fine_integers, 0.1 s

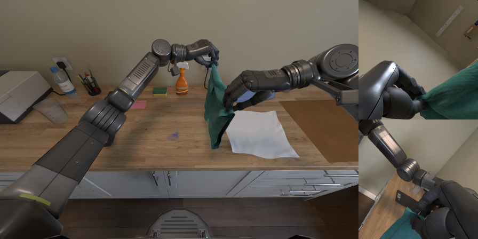R 350 -152 1221, 0 49 -87, 3 87 49, 0, tips 16 43 122, 20 58 125, 4 57 125, -12 52 121, -27 53 109. L 616 -147 1224, 27 -70 -66, -1 68 -73, 0, tips 15 -38 126, 23 -52 126, 4 -53 127, -12 -47 121, -28 -49 110. Base. Head 0 48. Camera 72 -2 1480, 67 0 -74, 0 -100 0
35025,-15190,122052,-496,-30336,-7984,0,1635,4286,12219,2017,5831,12543,369,5701,12533,-1213,5189,12142,-2740,5334,10882,61648,-14727,122385,-1746,26508,-11454,0,1532,-3798,12575,2311,-5210,12622,412,-5294,12659,-1238,-4666,12136,-2807,-4918,10965,0,0,0,-14,8355

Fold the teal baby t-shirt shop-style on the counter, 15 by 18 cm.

35051,-15126,121939,-501,-30335,-7989,0,1766,5709,11609,1985,4630,12105,412,5135,12292,-1213,5180,12143,-2722,5416,10882,61633,-14748,122382,-1741,26509,-11453,0,1787,-6487,11502,1955,-3583,11974,464,-4449,12238,-1238,-4660,12136,-2798,-4915,10965,2,-9,1,-44,8336
